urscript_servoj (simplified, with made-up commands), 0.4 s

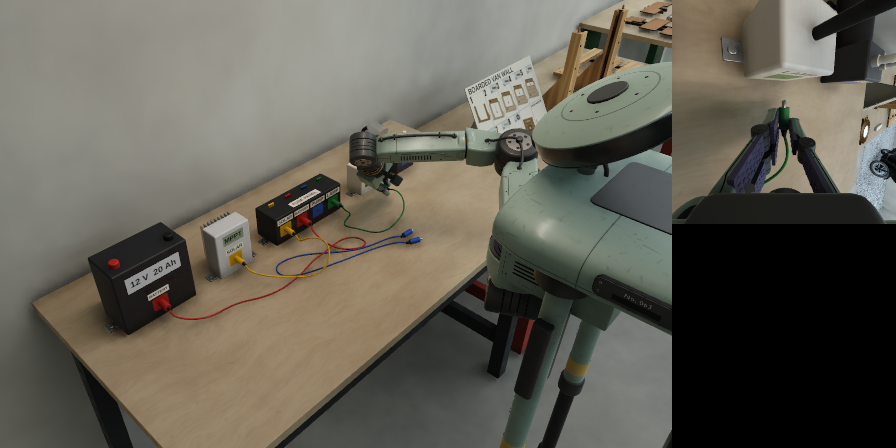R joints 63 108 -91 103 71 -100 34, 759 -235 872, 19 -60 -78, -1 -79 61, 13. Torso joints 551. Base. Camera -128 875 1767, 56 -58 -59, -72 -69 -1
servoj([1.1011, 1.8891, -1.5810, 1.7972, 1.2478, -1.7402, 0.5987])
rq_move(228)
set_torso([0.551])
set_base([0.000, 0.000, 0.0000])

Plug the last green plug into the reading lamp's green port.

servoj([1.0549, 1.8937, -1.6047, 1.7227, 1.2542, -1.7161, 0.5639])
rq_move(255)
set_base([0.000, 0.000, 0.0001])
